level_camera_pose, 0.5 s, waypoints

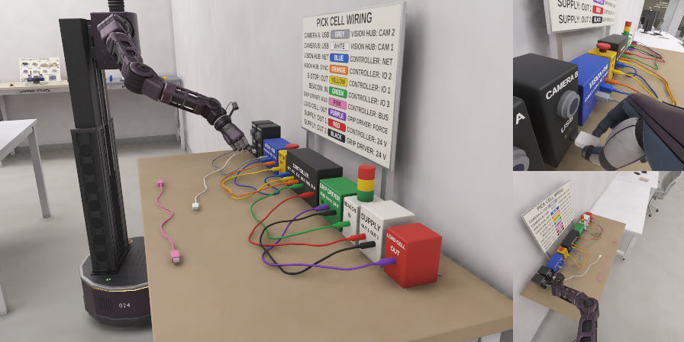R -35 371 1430, 53 83 17, 31 0 -95, 5, tips 14 28 105, 13 53 105, 5 38 53, -8 36 47, -18 35 43. Base. Camera 417, -1 30 95, 100 2 0
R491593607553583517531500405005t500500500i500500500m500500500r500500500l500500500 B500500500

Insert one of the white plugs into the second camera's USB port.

R493593608553583517531500405000t500507498i501492497r500499500l501499501
